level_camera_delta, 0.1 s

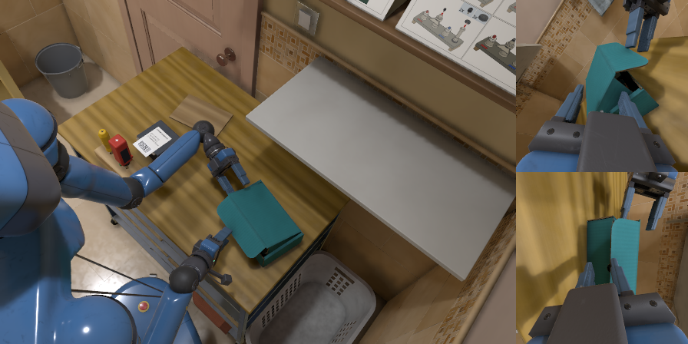R -27 1157 478, 45 47 76, 24 -88 40, 32. L 9 1122 635, 55 23 -81, -55 82 -14, 66. Base. Camera 1241, 6 85 53, 100 -7 0

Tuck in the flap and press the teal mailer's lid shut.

R509510501498501501499 L501505501501500501501 B500500500
